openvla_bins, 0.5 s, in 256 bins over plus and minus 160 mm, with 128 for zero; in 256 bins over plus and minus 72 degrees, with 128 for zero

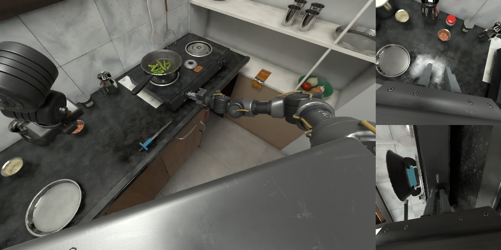R 14 -168 832, -73 -33 60, 36 56 75, 9. L -386 6 473, -42 23 88, 54 -71 45, 31. Base. Head -17 58. Camera 681, 0 -53 -85

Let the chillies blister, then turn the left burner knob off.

128 128 128 128 128 128 15 128 128 128 128 128 128 72 128 128 128 128 128
